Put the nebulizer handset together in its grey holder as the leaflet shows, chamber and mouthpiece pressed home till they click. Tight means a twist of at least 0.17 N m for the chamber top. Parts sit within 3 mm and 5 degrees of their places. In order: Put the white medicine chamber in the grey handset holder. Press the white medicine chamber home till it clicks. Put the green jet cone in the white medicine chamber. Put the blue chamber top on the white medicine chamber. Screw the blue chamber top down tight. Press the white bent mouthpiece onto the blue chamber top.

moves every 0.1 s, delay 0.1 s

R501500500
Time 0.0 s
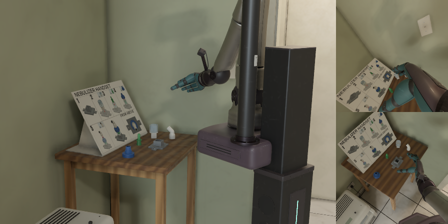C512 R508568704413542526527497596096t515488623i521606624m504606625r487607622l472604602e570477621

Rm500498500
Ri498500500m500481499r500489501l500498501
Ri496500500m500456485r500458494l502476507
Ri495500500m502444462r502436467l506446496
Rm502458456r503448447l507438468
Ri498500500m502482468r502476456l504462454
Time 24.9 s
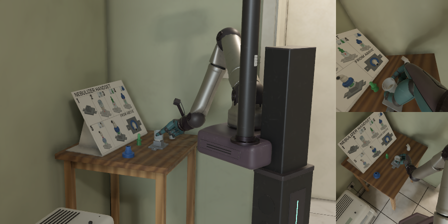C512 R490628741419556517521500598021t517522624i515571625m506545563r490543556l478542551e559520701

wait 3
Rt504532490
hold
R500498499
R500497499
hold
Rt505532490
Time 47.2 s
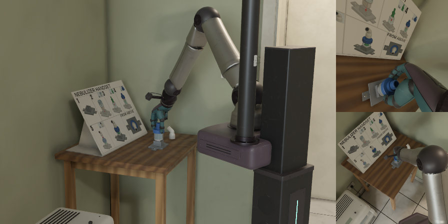C512 R488624742500600499462501593044t515514624i524572625m506573625r490542556l478541551e535501677

R502500500500563500500
R502500499500564500500
R502500499499564500500
R502500498500563500500e474532512
R502500498499563499500
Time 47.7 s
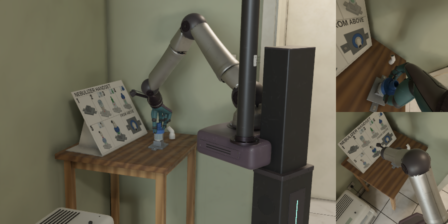C512 R489624742499600500553501585044t515514624i524572625m506573625r490542556l478541551e523507674

R502501498499563499500
R502501498499563500500
R502500498500562500500e489546524
R501500498500560500500
R501500498499552500500t501511499i499496500m500495499
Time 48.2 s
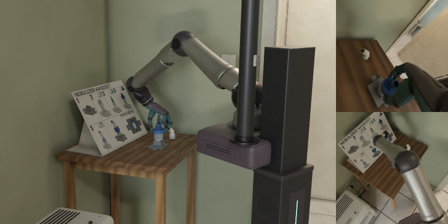C512 R489624742499600501600501498044t516514624i524573625m506573625r490542556l478541551e515528684

R501500498499539500500t500501500i500499500m500499500
R501500499499525500500t500498500i500502500m500502500
Rt500496500i500504500m500504500
R501500500500505500500t500492500i500512500m500511500r500499502l500499501
R502500500t499493500m500511500r500499504l500499503
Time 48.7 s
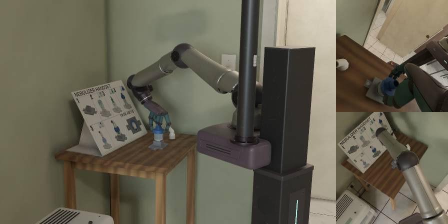C512 R489624741500600500592500461051t516511624i524576625m506576625r490542556l478541551e515536689

Rt499498500m500507500l501498504
Rt500502500i499502500r500499506l501499505
R501499500500497501500t500503500r500499505
R502499500500490501500r500499504l500500503
R502499501500477501500r500500502
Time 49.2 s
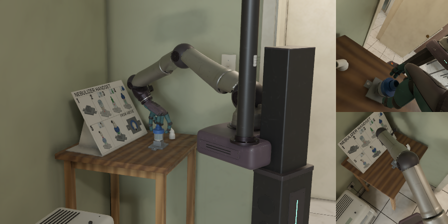C512 R489624741499600500593501462063t515508625i524585626m506585625r490540564l479539557e515536689

R502499501500461500500r500500502l500500502e498473484
R501499501501448500500
R500499500501440500500
R500499501501436500500e510456477
R500499501501434500500
